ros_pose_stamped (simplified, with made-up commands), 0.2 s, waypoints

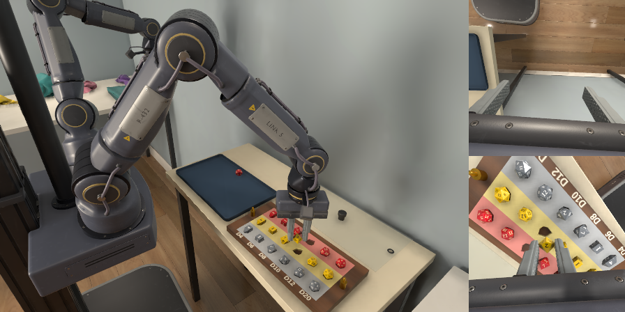R 425 -438 847, 0 0 -100, -82 57 0, 24. L 371 329 1039, 0 0 -100, 0 100 0, 110. Base. Camera 32 -793 1363, 46 74 -49, 84 -53 -2
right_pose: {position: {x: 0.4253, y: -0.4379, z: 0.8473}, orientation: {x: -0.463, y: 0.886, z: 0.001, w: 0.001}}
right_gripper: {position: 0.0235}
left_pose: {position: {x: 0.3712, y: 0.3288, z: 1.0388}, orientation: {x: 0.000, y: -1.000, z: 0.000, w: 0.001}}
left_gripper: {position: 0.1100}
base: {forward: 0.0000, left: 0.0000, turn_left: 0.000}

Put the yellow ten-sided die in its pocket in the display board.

right_pose: {position: {x: 0.4253, y: -0.4468, z: 0.8401}, orientation: {x: -0.494, y: 0.869, z: 0.001, w: 0.001}}
right_gripper: {position: 0.0000}
left_pose: {position: {x: 0.3706, y: 0.3296, z: 1.0380}, orientation: {x: 0.000, y: -1.000, z: 0.000, w: 0.000}}
base: {forward: 0.0000, left: 0.0001, turn_left: 0.000}
